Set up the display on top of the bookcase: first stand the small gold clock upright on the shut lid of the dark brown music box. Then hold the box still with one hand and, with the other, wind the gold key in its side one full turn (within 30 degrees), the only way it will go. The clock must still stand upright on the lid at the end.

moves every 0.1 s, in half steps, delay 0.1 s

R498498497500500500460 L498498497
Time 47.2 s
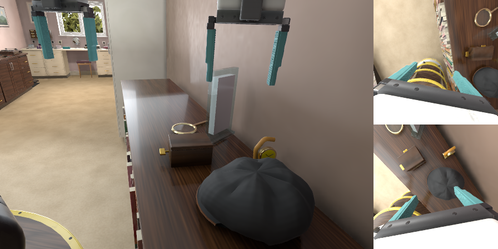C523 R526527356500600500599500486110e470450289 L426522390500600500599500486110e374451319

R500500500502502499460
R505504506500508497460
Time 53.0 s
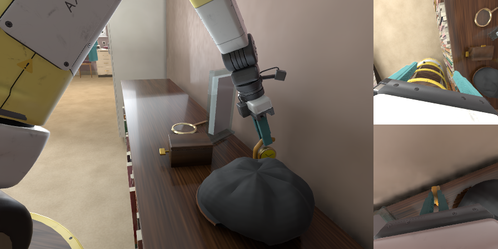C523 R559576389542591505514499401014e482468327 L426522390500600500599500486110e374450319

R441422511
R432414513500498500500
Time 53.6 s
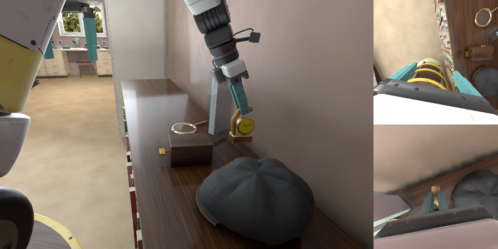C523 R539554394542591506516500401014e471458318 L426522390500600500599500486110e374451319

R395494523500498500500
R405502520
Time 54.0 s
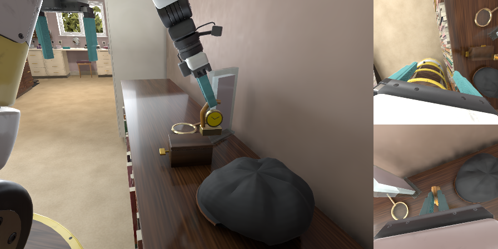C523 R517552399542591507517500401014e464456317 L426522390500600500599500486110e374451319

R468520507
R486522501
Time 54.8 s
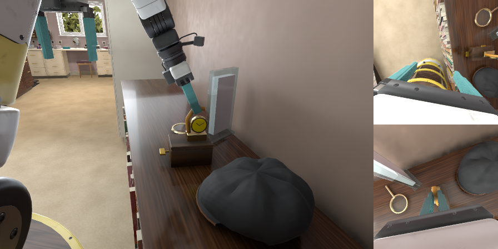C523 R508559401542591507517499402014e462457319 L426522390500600500599500486110e374450319

L506512498502512493460
L510518497504518489460
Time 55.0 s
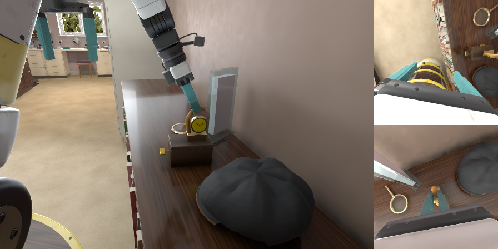C523 R508559401542591507517499402014e462457320 L426523390502600501598498483110e373450318

L514524499507524485500
L516528498507528482460
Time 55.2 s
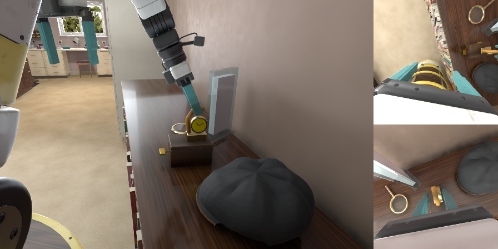C523 R508559401542591507517499402040e462457320 L428525390506600502597494475096e372450318

L519530499509530481460
L519530499510530483460
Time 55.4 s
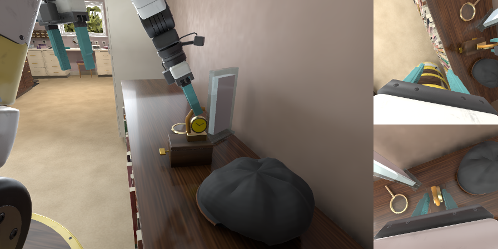C523 R508559401542591507517499402040e462457320 L430529390513599504593489464060e370450317

L516528498511528484470
L510518497507518490500
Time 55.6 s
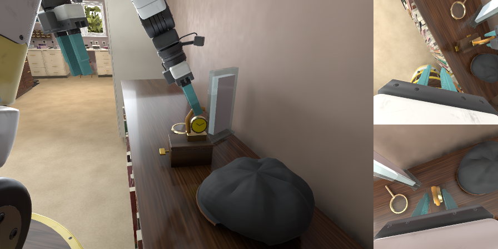C523 R508559401542591507517499402040e462457320 L432532390520598506587485453020e369449316

Le487502509
hold
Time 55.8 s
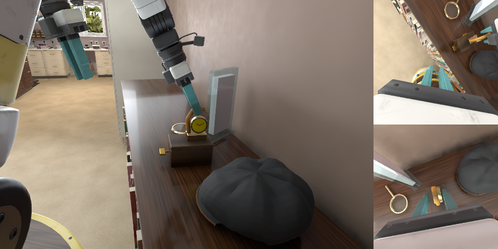C523 R508559401542591507517499402040e462457320 L433534390523597507584484448019e368449315

Le486504515
Le483506517
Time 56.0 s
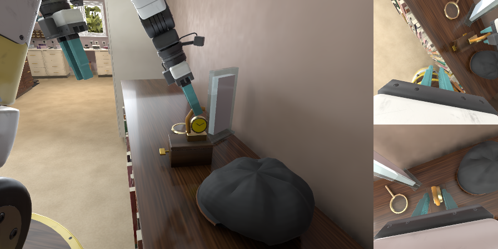C523 R508559401542591507517499402040e462457320 L433534390523597507584483448019e366450316

hold
Le486506515
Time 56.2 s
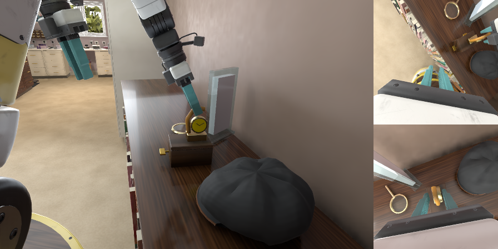C523 R508559401542591507518499402040e462457320 L433534390523597507584483448019e364450317

Le483508520
R496498498500500500540 L500506500502506496500
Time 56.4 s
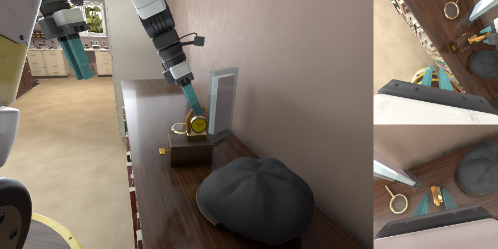C523 R508559401542591507517499402040e462457320 L433534390523597507584484448019e363450318

R490498497500500500540 L512518499507518490500
R481498494502500499540 L516526498514526485500
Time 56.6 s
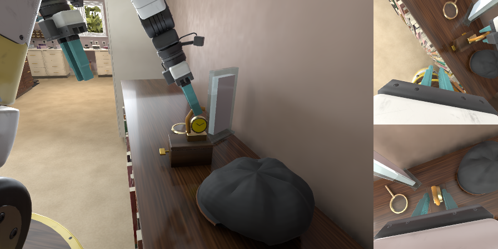C523 R508559401542591507517499402040e462457320 L434535391526596507582482445019e361451319

R470498493502500499540 L516528498515530484500
R460502490500500500540 L519528499515530484500
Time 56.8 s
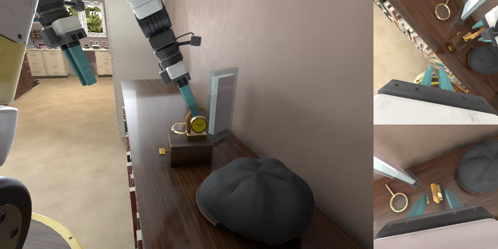C523 R505558401542590507518500402067e461456319 L436538391532594509574481436019e360451319

R454512492500500500532 L520530500518528484500
R457524492 L519530499518528484500
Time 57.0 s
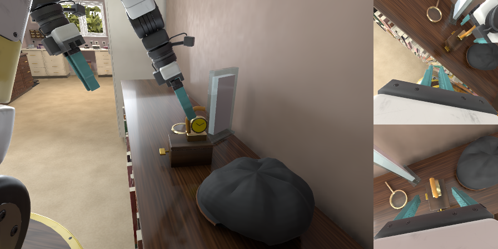C523 R501559400542590507518500402107e460456318 L438542391539592511565481426019e359451319

R465534493 L518528497519528486500e480508517
R472542493 L517530500521526485500e478510521
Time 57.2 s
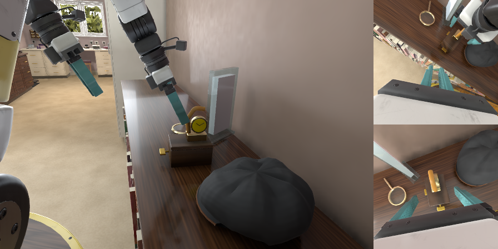C523 R496562399542590507518500402110e458456318 L440545391545588512555483419019e358451319

R475546493 L517530500521526485500
R478544494 L519528499522526486500
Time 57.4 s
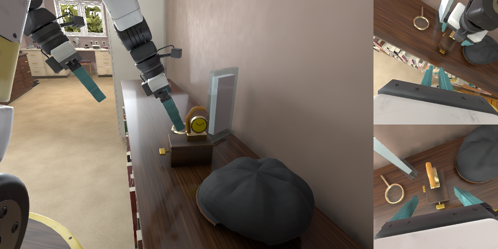C523 R493568399542590507518500402110e457456320 L442549391551585515546487412019e355452321

R479542495 L519528499524526485500
R481540494 L518528497524526485500
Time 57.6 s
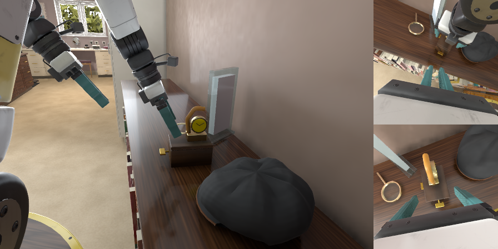C523 R491573398542590507517500402110e456457323 L444552391557580516536493407019e353453324

R485532496 L516528498525524487500
R488522497 L516528498526522488500
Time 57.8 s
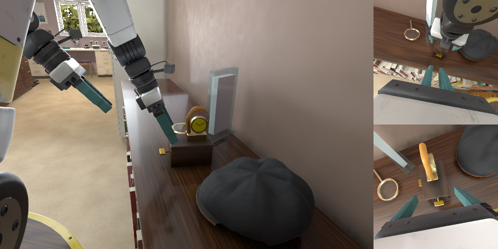C523 R489577398542590507517500402110e454458325 L446556391563576517527500404019e349456328

R493512498 L518528497528522487500
R496506498 L519526499528522487500
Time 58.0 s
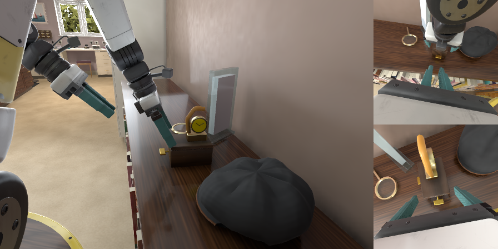C523 R488579398542590507518500402110e454459327 L448559391568571520519509402019e344460334

L517526500528520487500
L518526497528520487500
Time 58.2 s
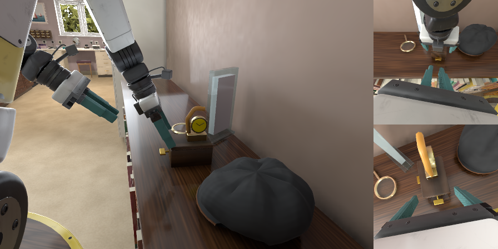C523 R488580398542590507518500402110e453459327 L450562391573565521512518402019e338466341

L518526497531520487500
L519528499531518487500
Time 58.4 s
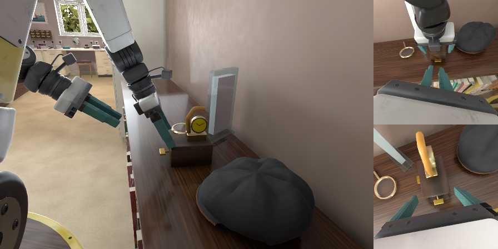C523 R488580398542590507518500402110e453459327 L452565391578559522505529404019e332474348

R500500497 L518528497531516487500
L516528498531516487500
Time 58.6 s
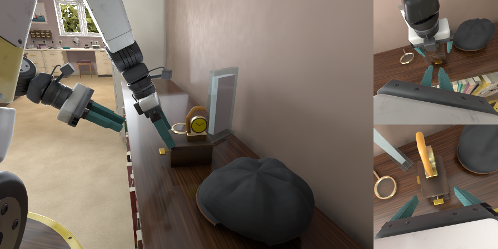C523 R488580398542590507518500402110e453459327 L454568391582553523500540408019e328483355

L516528498532514489500
L518528497532514489500
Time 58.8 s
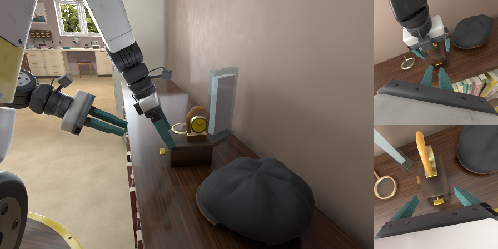C523 R488580398542590507518500402110e453459327 L456572392585546524497550414019e325492361

L518526497532512489500
L517528500534510489500
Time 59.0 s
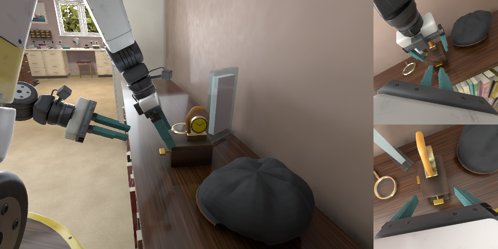C523 R488580398542590507518500402110e453459327 L458575391589539525495561421019e323501366

L520530500534510489500
L524532502533510491500
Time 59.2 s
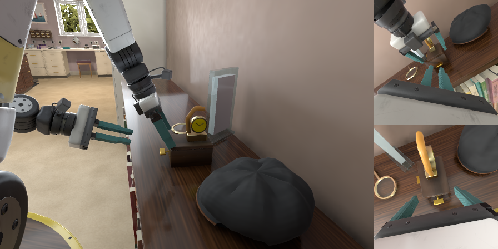C523 R488580398542590507518500402110e453459327 L460578392591532526495571430019e322510370

L527536503533508491500
L528538504532506489500
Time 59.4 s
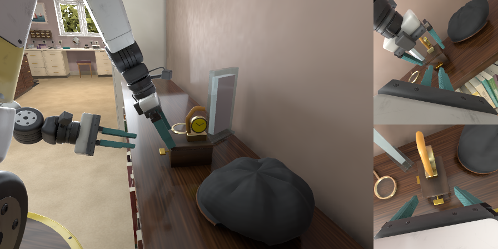C523 R488580398542590507518500402110e453459327 L463582392593526526495580440019e322520373

L526534505527504490500
L522528503521504495500
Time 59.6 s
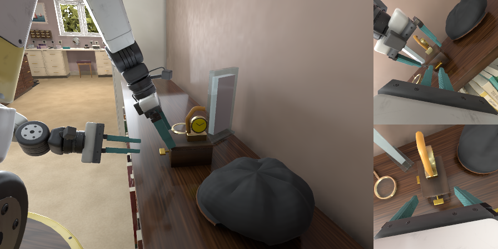C523 R488580398542590507518500402110e453459327 L466586393595519527497586449019e323531376

L516518501513502498500
L507510500506500498500
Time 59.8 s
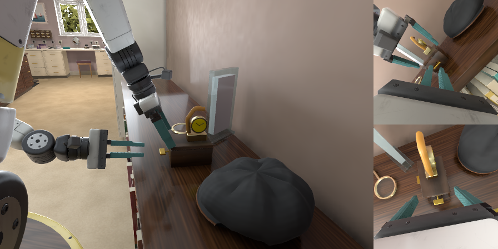C523 R488580398542590507518500402110e453459327 L468589393595515527498590456019e325538378

L503504498
L500500500502500499500
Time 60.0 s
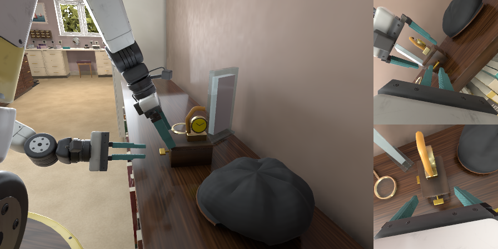C523 R488580398542590507518500402110e453459327 L469590393595514527499590457019e326541378

hold
hold
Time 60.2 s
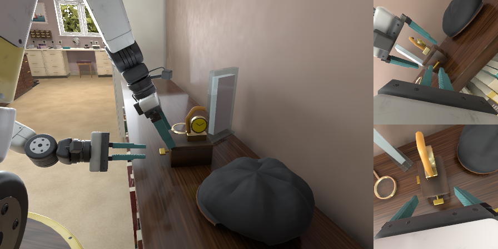C523 R488580398542590507518500402110e453459327 L469590394595513527499591458019e326542378

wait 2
L500498497
hold
R502500499 L502498496
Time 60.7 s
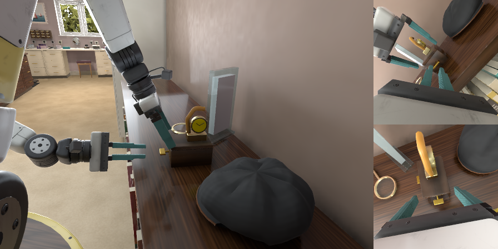C523 R488580398542590507518500402110e453459327 L469590394595513527499591458019e326542378

hold
L500498497
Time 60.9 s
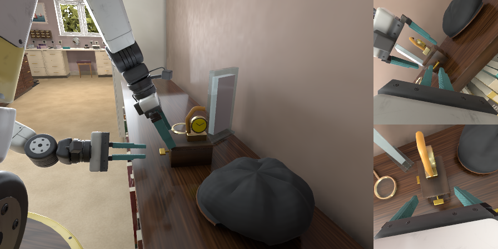C523 R488580398542590507518500402110e453459327 L469590393595513527499591458019e326542378

hold
L499498498501500502500
R503504498 L502498499504500502500
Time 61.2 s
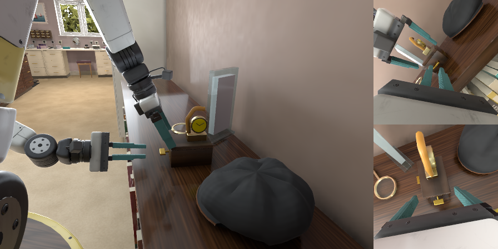C523 R488580398542590507518500402110e453459327 L469590393595513527499591458019e326541378

R506510498 L507500500510502503500
R512522499 L513502501519502506500
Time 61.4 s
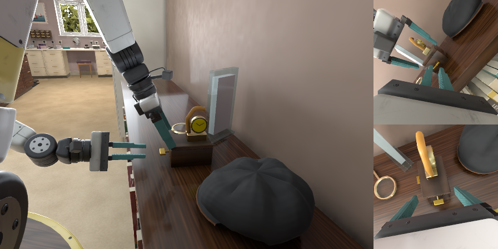C523 R488580398542590507518500402110e454460328 L469590393595514527498591459019e326540379

R516532498 L518502501526504508500
R517536500 L522502503530504507500
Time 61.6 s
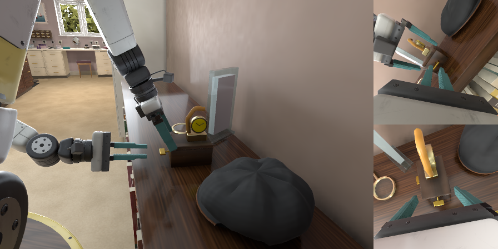C523 R489583398542590507518500402110e454461329 L471590394595514527496594465019e329539379

R518538501 L522502503532504509500
R517534500 L520502503529504509500
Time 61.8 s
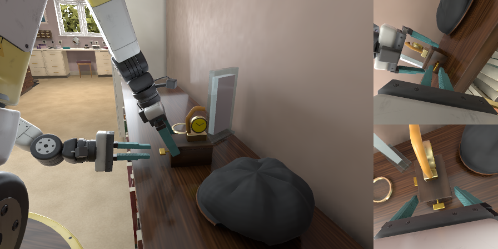C523 R491587398542590507518500402110e454462332 L473590394595514527493597476019e333536381

R514528499 L516502501525504507500
R510518500 L510500500516502505500
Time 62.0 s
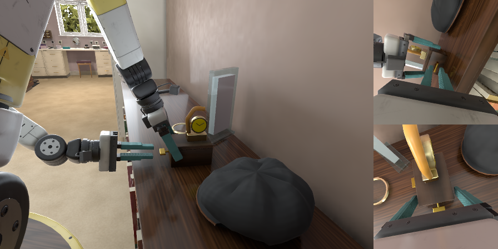C523 R493591399542590507517500402110e454464335 L475591395595514527489599487019e337534382

R506512498 L507498500510502503500
R503504498
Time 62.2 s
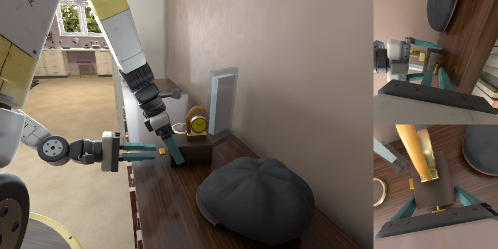C523 R495594399542590507517500402110e454466337 L477591395595514527487599494019e339532383

hold
R499498498500500500460
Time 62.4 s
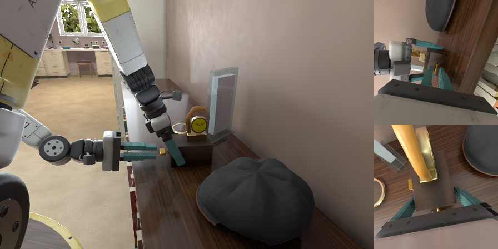C523 R495594399542590507517500402110e454466337 L477591395595514527487599496019e340532383

R499500498500500500460
R499500498500500500460
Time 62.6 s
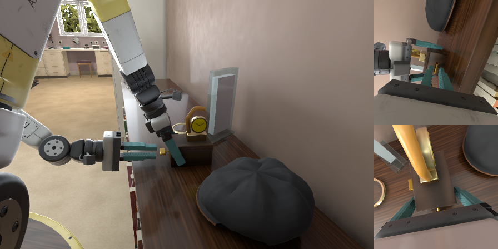C523 R495594399542590507517500402110e454466337 L477591395595514527487599496019e340532383

R499498498500500500460 L500500497501500502500
R500498497500500500490
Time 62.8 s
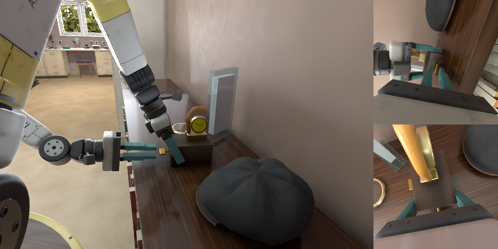C523 R495595399542590507517500402090e454466337 L477591395595514527487599496019e340532383

R500498497500500500490
R499498498500500500490 L499498498
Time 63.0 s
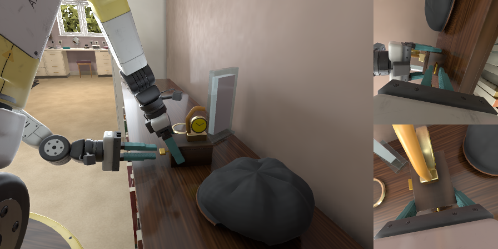C523 R495595399542590507517500402090e454466337 L477591395595514527486599497019e340531383

hold
hold
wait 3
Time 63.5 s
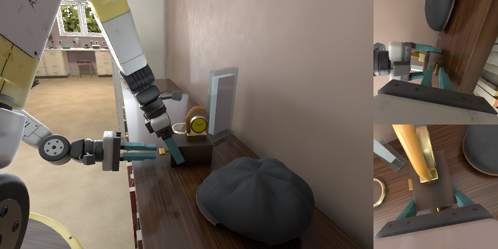C523 R495595399542590507517500402090e454466337 L477591395595514527486599497019e340531383

L507500500
L517502503
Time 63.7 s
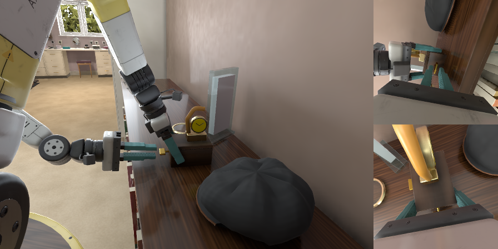C523 R495595399542590507517500402090e454466337 L477591395595514527486599497019e340531383

L524504505
R500498497 L524504505e519516506
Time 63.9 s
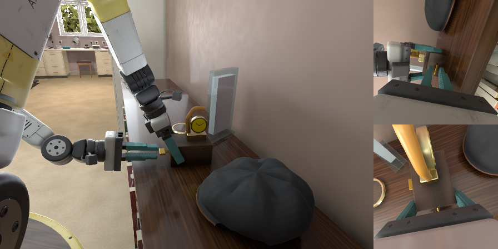C523 R495595399542590507517500401090e454466337 L479591396595514527486599497019e342532383

L521502505
L515500504
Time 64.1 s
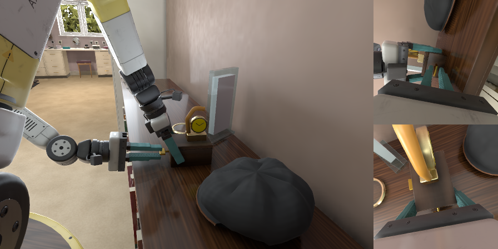C523 R495595399542590507517500402090e454466337 L482592396595514527486599497019e344533384

hold
hold
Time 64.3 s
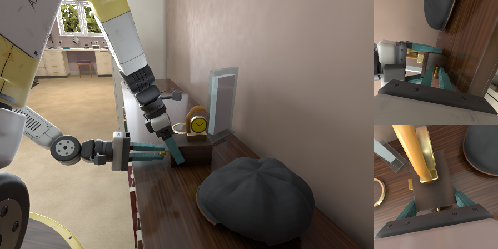C523 R495595399542590507518500402090e454466337 L483592397595514527486599497019e346533385

L499498498500498500481
hold
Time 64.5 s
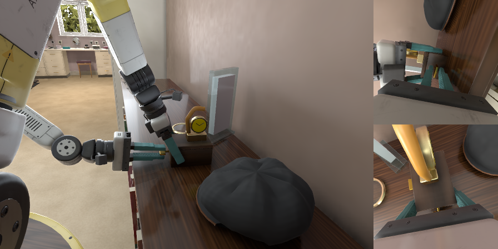C523 R495595399542590507518500402090e454466337 L484592397595514527486599497019e346533385

hold
hold
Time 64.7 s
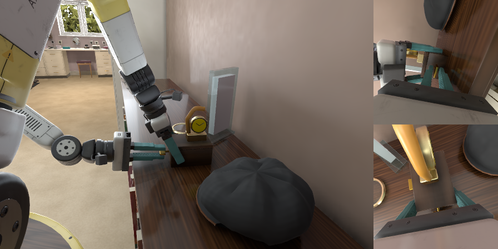C523 R495595399542590507518500402090e454466337 L484592397595514527486599496019e346533385

hold
L500500497
